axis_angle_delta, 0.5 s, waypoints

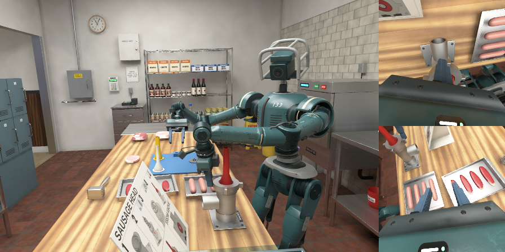R 560 -165 227, 33 63 -71, 89 -46 0, 51. L 580 212 157, -18 -8 -98, -63 -75 18, 0. Base. Camera 1011 989 567, -40 -89 -21, -91 42 -3

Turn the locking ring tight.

right position: 0.0 0.0 0.0
left position: -3.2 -3.8 -0.1; rotation: 0.75 -0.66 0.01 21.9
base: 0.0 0.0 0.0
